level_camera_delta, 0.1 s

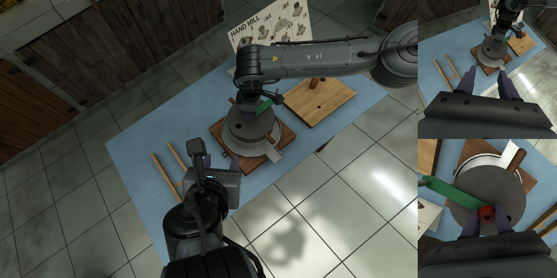R 37 670 394, 0 100 0, -25 0 -97, 35. L -49 425 134, 8 73 67, 99 1 -13, 50. Base. Camera 867, -16 90 41, 98 18 0

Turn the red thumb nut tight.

R501501501500557500465 L501500500 B500500500
